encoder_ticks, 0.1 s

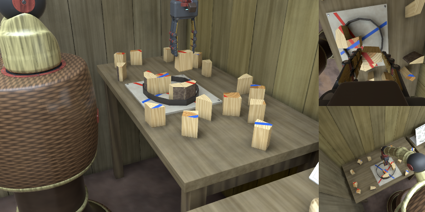R joints -19 12 32 95 1 39 -79, 539 182 184, 1 1 -100, 99 14 1, 59. Torso joints 194. Base. Camera 258 -904 497, 15 88 -44, 98 -17 -1
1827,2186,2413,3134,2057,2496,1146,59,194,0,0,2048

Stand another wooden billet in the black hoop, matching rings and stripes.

1865,2169,2422,3157,2049,2486,1097,54,194,0,0,2048
